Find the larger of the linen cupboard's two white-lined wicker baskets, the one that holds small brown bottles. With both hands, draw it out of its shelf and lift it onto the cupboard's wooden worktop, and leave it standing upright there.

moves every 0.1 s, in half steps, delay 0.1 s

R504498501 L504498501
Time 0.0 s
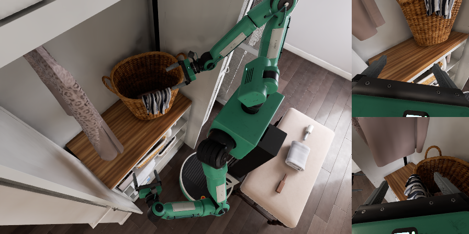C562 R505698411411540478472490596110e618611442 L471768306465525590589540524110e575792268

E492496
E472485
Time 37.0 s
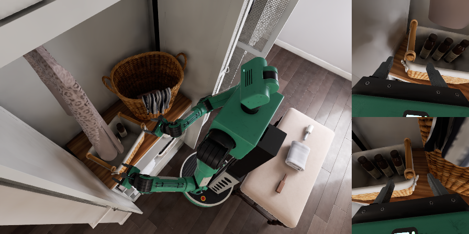C562 R473777381421550537542501591080e572785427 L435777308423550539545500589080e553804296

R547486479 L547486479
R526492489 L526492489
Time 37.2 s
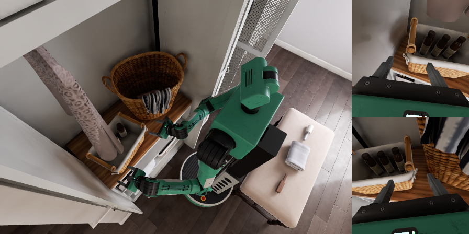C562 R481775377421550537543501590080e574786426 L442775304423550539545500589080e559803294

R511496496 L511496496
hold
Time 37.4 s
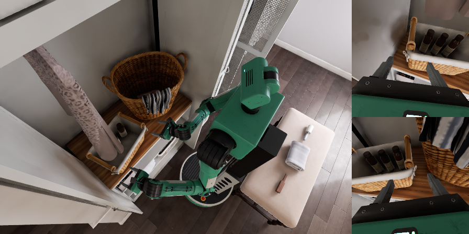C562 R484774376422550537543500590080e575787425 L445774303423550539545500589080e561803294

hold
hold
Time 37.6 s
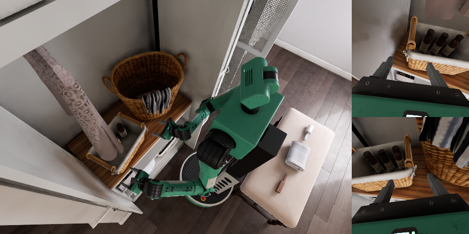C562 R484774376422550537543500590080e575787425 L445774303423550539545500589080e561803294

hold
hold
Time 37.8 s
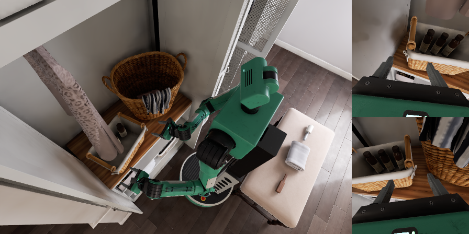C562 R484774376422550537543500590080e575787425 L445774303423550539545500589080e561803294

R506498499 L504498499
L504498499
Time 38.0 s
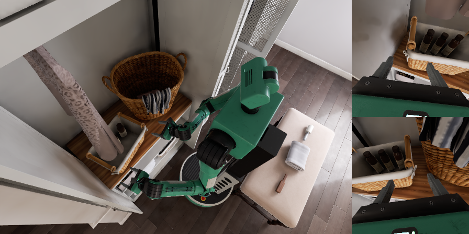C562 R484774376422550537543500590080e575787425 L445774303423550539545500589080e561803294

hold
hold
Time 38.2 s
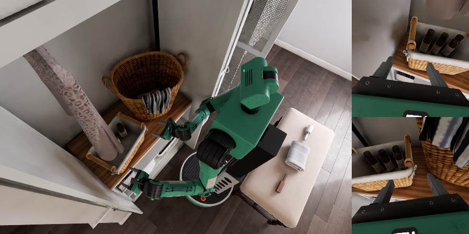C562 R484774376422550537543500590080e575787425 L446774303423550539545500589080e561803294

hold
hold
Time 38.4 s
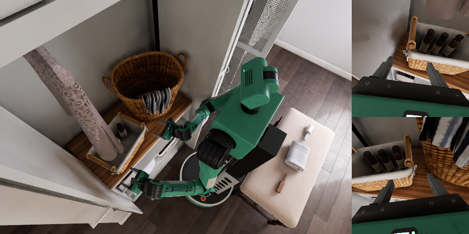C562 R484774375422550537543500590080e575787425 L446774303423550539545500589080e561803294

hold
hold
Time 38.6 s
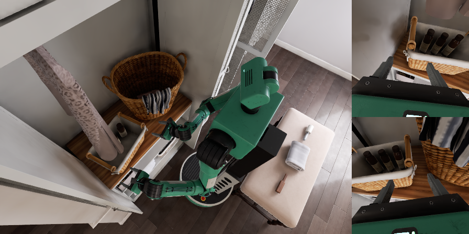C562 R484774376422550537543500590080e575787425 L446774303423550539545500589080e561803294

hold
hold
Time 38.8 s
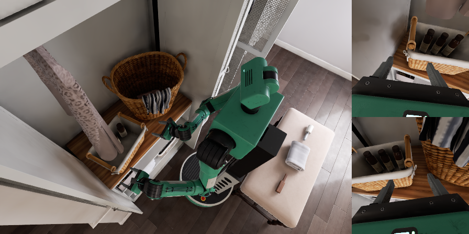C562 R484774376422550537543500590080e575787425 L446774303423550539545500589080e561803294

done
